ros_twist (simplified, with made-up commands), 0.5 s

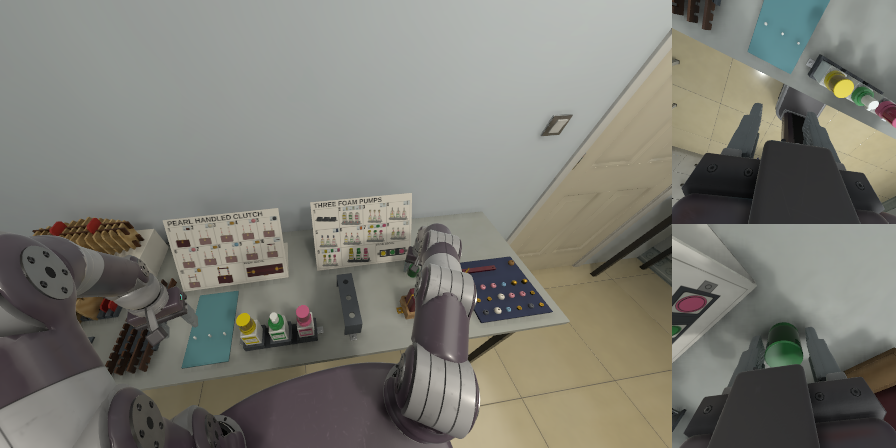R 496 -475 24, 0 0 -100, -55 -84 0, 54. L 341 297 301, 0 0 -100, 18 -98 0, 54. Base. Camera 21 -21 911, 67 -17 -73, -24 -97 0

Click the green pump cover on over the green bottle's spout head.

right_twist: {linear: {x: 0.000, y: 0.001, z: 0.000}, angular: {x: 0.00, y: -0.01, z: 0.00}}
right_gripper: {position: 0.037}
left_twist: {linear: {x: 0.000, y: 0.000, z: 0.000}, angular: {x: 0.00, y: 0.00, z: 0.00}}
left_gripper: {position: 0.054}
cmd_vel: {linear: {x: 0.000, y: 0.000}, angular: {z: 0.000}}
